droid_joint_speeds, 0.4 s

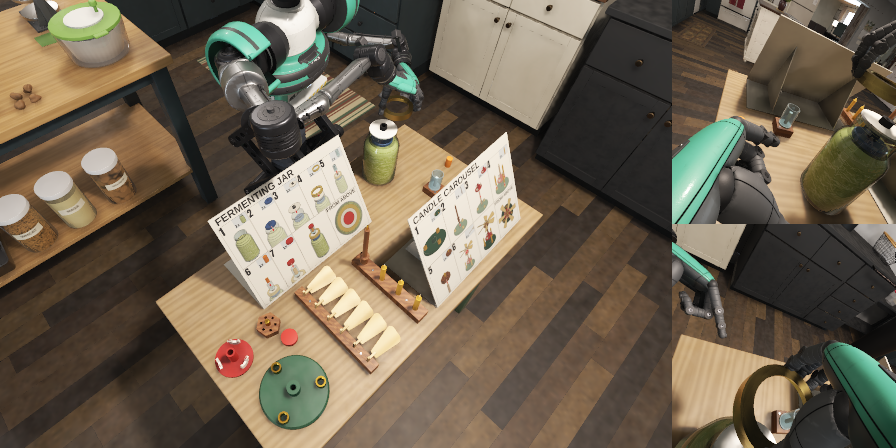R joints 103 39 -90 127 -106 61 -138, 375 39 263, 1 0 -100, 61 79 0, 84, tips 14 -3 125, 21 96 125, 4 96 125, -13 91 121, -28 91 108. L joints -33 21 28 131 95 -65 3, 307 196 150, -6 -89 -46, -100 8 -3, 72, tips 15 12 123, 15 -106 124, 6 -44 74, -10 -40 66, -21 -39 59. Torso joints 278. Base. Camera 729 -860 1040, -30 48 -82, 85 53 -1

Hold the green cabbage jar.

[-0.13, 0.37, -0.02, 0.20, 0.12, -0.16, -0.49, 0.27, 0.000, 0.000, 0.000, 0.000, 0.000, 0.000, 0.000, 0.000, 0.000, 0.000, 0.000, 0.000, 0.000, 0.000, 0.000, 0.32, -0.35, -0.76, -0.41, -0.09, 0.41, -0.07, 0.26, 0.000, 0.000, 0.000, 0.000, 0.000, 0.000, 0.000, 0.000, 0.000, 0.000, 0.000, 0.000, 0.000, 0.000, 0.000, 0.000, 0.000, 0.000, 0.000]
